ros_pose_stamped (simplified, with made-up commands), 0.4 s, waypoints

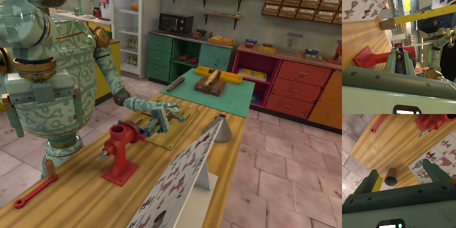R 410 -287 340, 0 0 -100, 50 87 0, 110. L 490 38 152, 1 -100 1, -41 0 91, 16. Base. Camera 799 -523 622, -32 80 -51, 90 43 10
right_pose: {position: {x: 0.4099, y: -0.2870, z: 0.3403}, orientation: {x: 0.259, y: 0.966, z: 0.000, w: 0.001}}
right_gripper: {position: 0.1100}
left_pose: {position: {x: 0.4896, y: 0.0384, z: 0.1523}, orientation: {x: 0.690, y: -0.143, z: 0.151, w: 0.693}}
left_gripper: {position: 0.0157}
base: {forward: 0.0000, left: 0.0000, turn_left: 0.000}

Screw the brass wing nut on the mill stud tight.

right_pose: {position: {x: 0.4094, y: -0.2870, z: 0.3404}, orientation: {x: 0.259, y: 0.966, z: 0.000, w: 0.001}}
left_pose: {position: {x: 0.4890, y: 0.0384, z: 0.1520}, orientation: {x: 0.690, y: -0.143, z: 0.151, w: 0.694}}
left_gripper: {position: 0.0588}
base: {forward: 0.0000, left: 0.0001, turn_left: 0.000}
